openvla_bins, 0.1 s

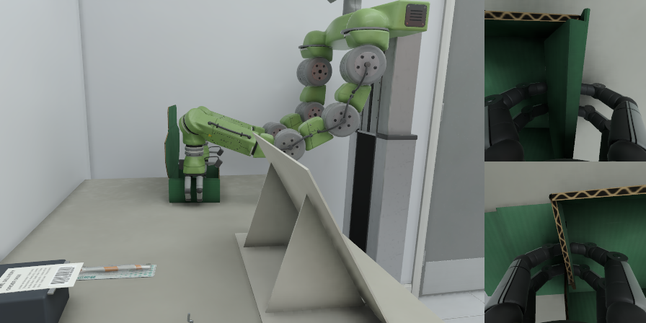R -167 81 1411, -3 98 19, 2 19 -98, 0, tips 18 -1 135, 18 12 135, -18 7 136, -18 -6 136. L -156 126 1167, -2 98 19, 7 19 -98, 37, tips 18 21 131, 18 -32 130, -18 -33 131, -18 14 131. Base. Camera 364, 1 -98 -20

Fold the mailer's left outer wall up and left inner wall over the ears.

127 126 127 127 128 128 0 128 128 128 128 128 128 128 128 128 128 128 128 128 128 128 128 128 128 71 128 128 128 128 128 128 128 128 128 128 128 128 128 128 128
